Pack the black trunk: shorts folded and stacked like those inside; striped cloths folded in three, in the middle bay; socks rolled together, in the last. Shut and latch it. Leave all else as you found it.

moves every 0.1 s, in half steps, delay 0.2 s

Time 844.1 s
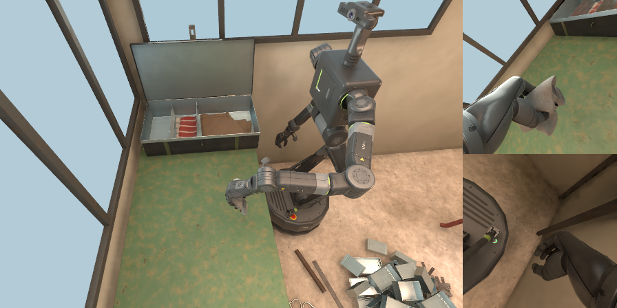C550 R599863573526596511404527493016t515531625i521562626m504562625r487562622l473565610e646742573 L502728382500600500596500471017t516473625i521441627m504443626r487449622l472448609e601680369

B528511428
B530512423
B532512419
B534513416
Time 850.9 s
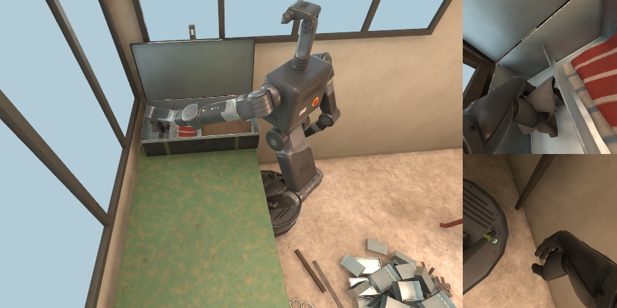C550 R612863560525596486436527571016t515531625i521562626m504562625r487562622l473565610e641742522 L388773533500600500525500403016t517473625i521441627m504443625r487449622l472448609e455700474

L504514463e497504459
L505512465
L505512465
L505510465
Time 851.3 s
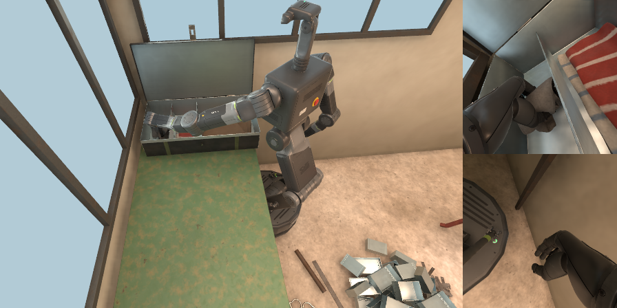C550 R612863560525596486436527571016t515531625i521562626m504562625r487562622l473565610e641742522 L389777524500600500525500403016t517473625i521441627m504443625r487449622l472448609e455703465

L502506471
L503504480
L502504488
hold
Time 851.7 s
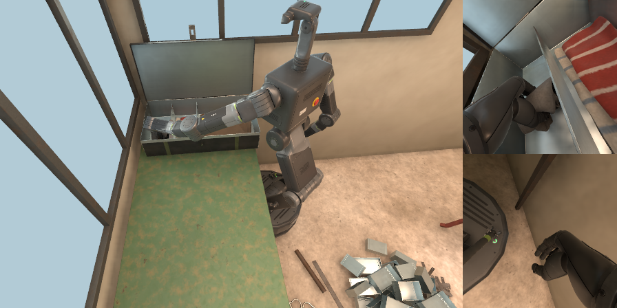C550 R612863560525596486436527571016t515531625i521562626m504562625r487562622l473565610e641742522 L390779518500600500525500403016t517473625i521441627m504443625r487449622l472448609e455704459

hold
hold
hold
hold
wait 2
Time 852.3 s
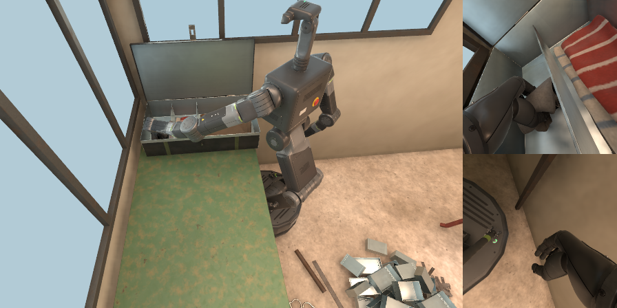C550 R612863560525596486436527571016t515531625i521562626m504562625r487562622l473564610e641742522 L390779517500600500525500403016t517473625i521441627m504443625r487449622l472448609e455704457

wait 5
Lt498498500i500499500m500496501r500495501l499495502
Lt498511500i501484501m500484502r499479503l497479503
Lt499522500i500473500m500472501r499469501l500467500
Lt499523499i500471498m501471499r501470499l502469497
Ll503484497
Lr501489498l502491497
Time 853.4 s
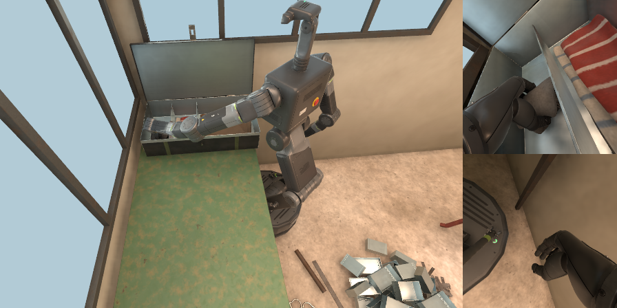C550 R612863560525596486436527571016t515531625i521562626m504562625r487562622l473565610e641742522 L390779517500600500525500403053t515488626i521420627m503421627r486423624l470420611e455704457

Lm500498499r500494499
Ll500496499
Li500501500
hold
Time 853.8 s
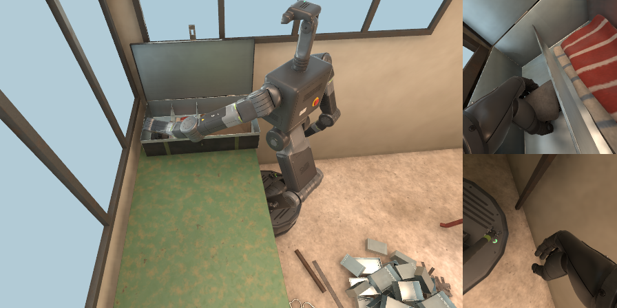C550 R612863560525596486436527571016t515531625i521562626m504562625r487562622l473564610e641742522 L390779517500600500525500403076t515499625i521407625m504408625r487408622l473407608e455704457

hold
L503496502
hold
L502496501
hold
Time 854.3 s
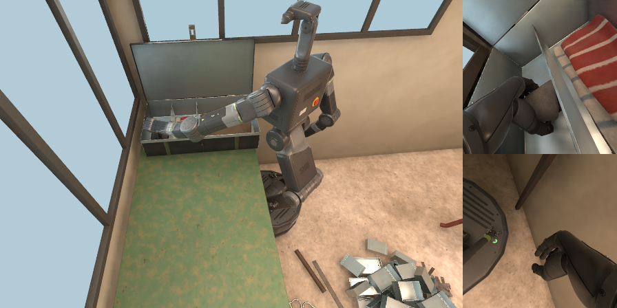C550 R612863560525596486436527571016t515531625i521562626m504562625r487562622l473564610e641742522 L390779517500600500525500403076t515499625i521408625m504408625r487407622l473407608e455704457

L499496502
L500496503
L502494501
hold
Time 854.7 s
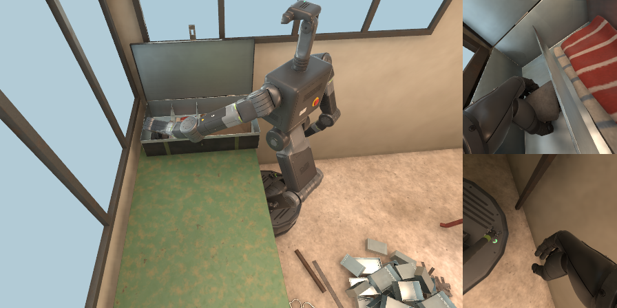C550 R612863560525596486436527571016t515531625i521562626m504562625r487562622l473565610e641742522 L390779517500600500525500403076t515499625i521408625m504408625r487407622l473407608e455704457

L502496501
hold
L500496503
L500496503
L502494501
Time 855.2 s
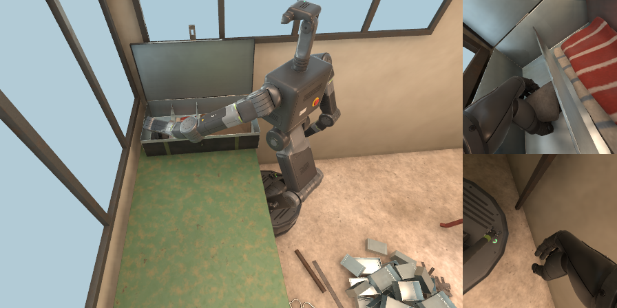C550 R612863560525596486436527571016t515531625i521562626m504562625r487562622l473564610e641742522 L390778517500600500525500403076t515499625i521408625m504408625r487407622l473407608e455704456

hold
L502496501
hold
L502496504
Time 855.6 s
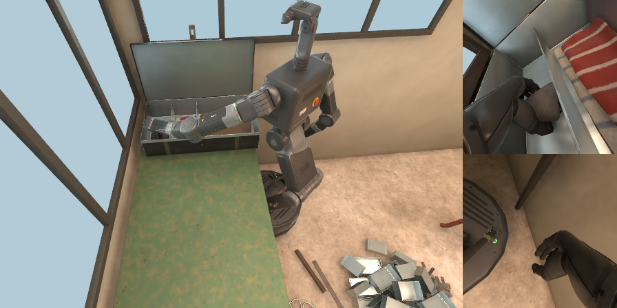C550 R612863560525596486436527571016t515531625i521562626m504562625r487562622l473564610e641742522 L390777517500600500525500403076t515499625i521408625m504408625r487407622l473407608e455703455

L500494503
L502494501
hold
L502498501
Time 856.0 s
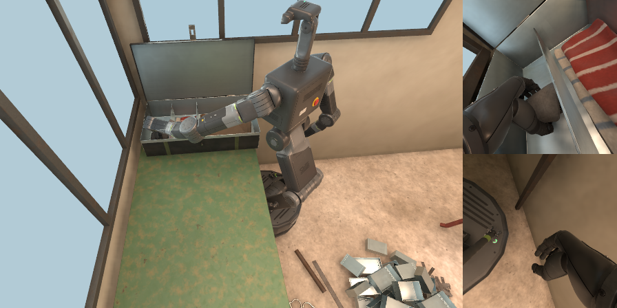C550 R612863560525596486436527571016t515531625i521562626m504562625r487562622l473565610e641742522 L390777517500600500525500403076t515499625i521408625m504408625r487407622l473407608e455703455

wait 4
L499498504
hold
hold
hold
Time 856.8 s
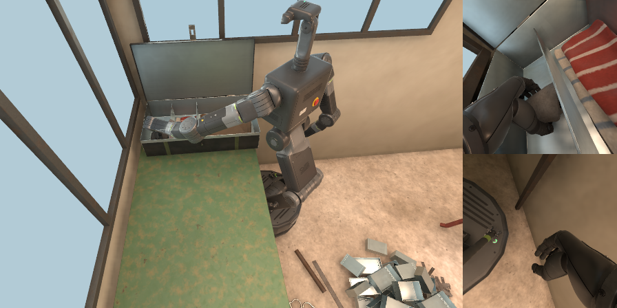C550 R612863560525596486436527571016t515531625i521562626m504562625r487562622l473565610e641742522 L390777517500600500525500403076t515499625i521408625m504408625r487407622l473407608e455703455

hold
hold
L502486501
L502470501
L500450500
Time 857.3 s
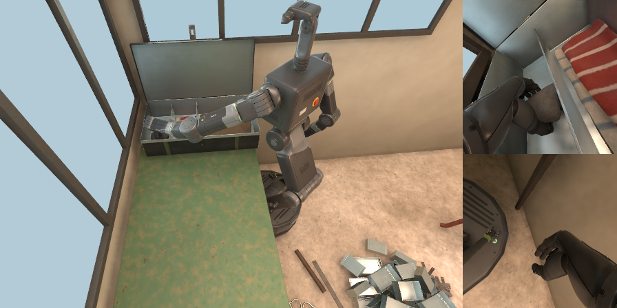C550 R612863560525596486436527571016t515531625i521562626m504562625r487562622l473565610e641742522 L390776517500600500525500403076t515499625i521408625m504408625r487407622l473407608e455703455

L502438501
L502432501
L502430504
L504432508500502500500
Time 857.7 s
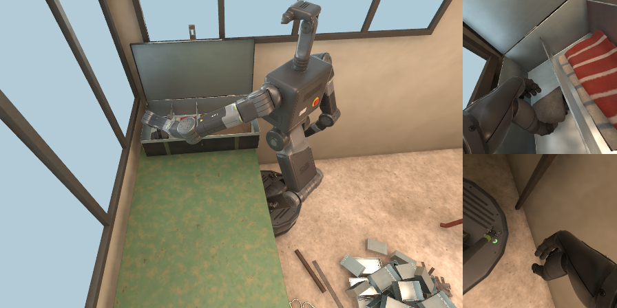C550 R612863560525596486436527571016t515531625i521562626m504562625r487562622l473564610e641742522 L390766517500600500525500403076t515499625i521408625m504408625r487407622l473407608e454699450

L505432509
L507432513e490466487
L508432516498502499500
L509434520
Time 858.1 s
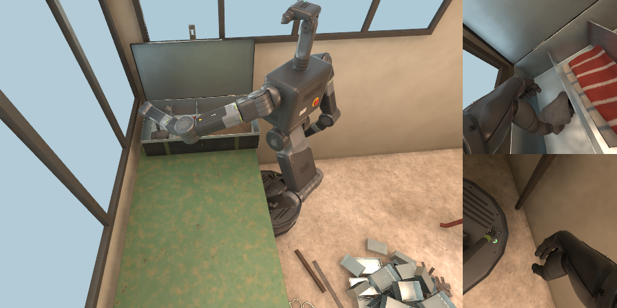C550 R612863560525596486436527571016t515531625i521562626m504562625r487562622l473564610e641742522 L391752518499600500524500403076t515499625i521408625m504408625r487407622l473407608e452694445

L510436523
L507448521
L505460517
L504478511
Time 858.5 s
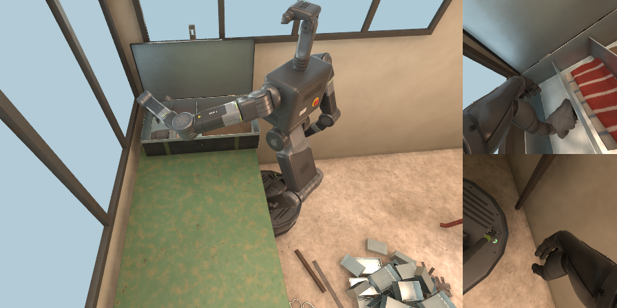C550 R612863560525596486436527571016t515531625i521562626m504562625r487562622l473565610e641742522 L393739522500600500523500403076t515499625i521408625m504408625r487407622l473407608e450688445

hold
hold
hold
L505480507502502501500t500496500i500506500m500506500r500505500l500505501
L511458512t500490500i500511500m500511500r500510500
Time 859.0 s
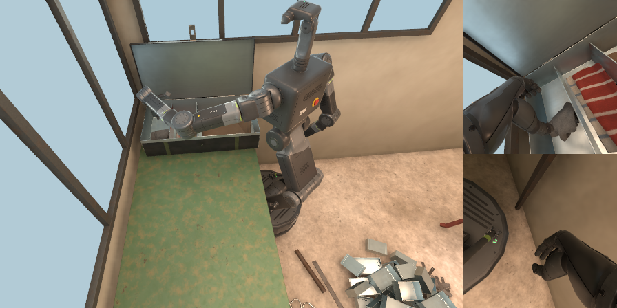C550 R612863560525596486436527571016t515531625i521562626m504562625r487562622l473564610e641742522 L393736523500600500523500403076t515499625i521408625m504408625r487407622l473407608e450686445

L516432518503502500500t500489500i500505500m500510500r500511500l500505501
L521418525504502501500t500497500i500505500m500505500r500505500l499500499
L523408529504502501500t500498500i500503500m500502500r500503500l499498499
L524408531504502501500i500502500l499500498e493468509
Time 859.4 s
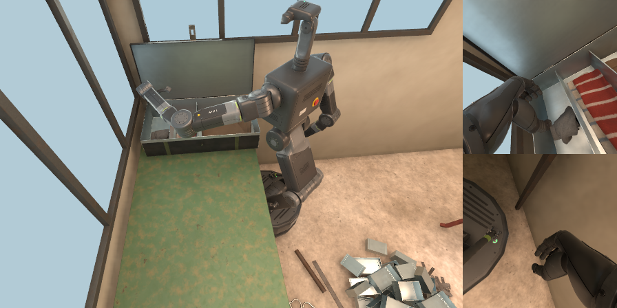C550 R612863559525596486436527571016t515531625i521562626m504562625r487562622l473564610e641742522 L395726526500600501522501402057t515489625i521416625m504418625r487418622l474417611e450684444

L524406534504504501500t501488499i500505500m500503500e494464511
L527410534504504501500t500498500i500501500m500501500l499497498
L528412535t500493499i500504500m500502500l500499499
L527410537504502501500t500504500i500498500m500499500
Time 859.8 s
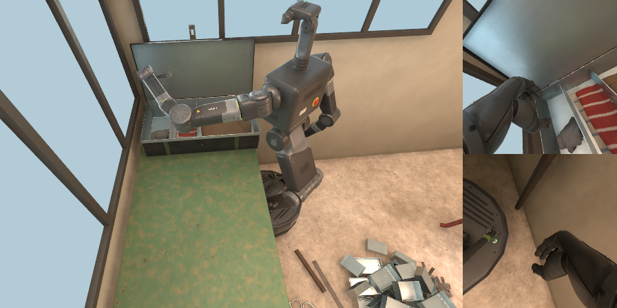C550 R612863560525596486435527571016t515531625i521562626m504562625r487562622l473565610e641742522 L400708532499600505520505402048t515484624i521421625m504421625r487419622l473418609e448677446

L527412540504504501500t500503500
L529412538504504501500i500498500
L530408539
L530404539503502500500
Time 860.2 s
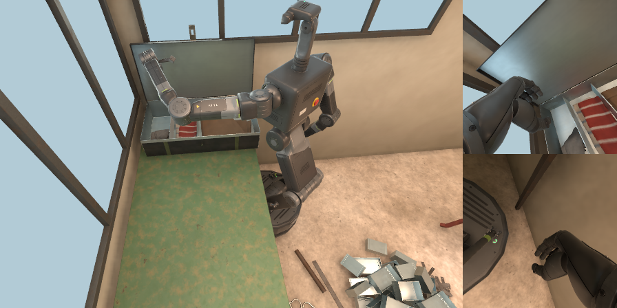C550 R612863560525596486436527571016t515531625i521562626m504562625r487562622l473564610e641742522 L405690539498600508518508402051t515486624i521420625m504420625r487419622l473417609e447672450

L532398541503504500500
L534392540504504501500e504446547
L535396543504504501500e507442549
L535406546e512446553
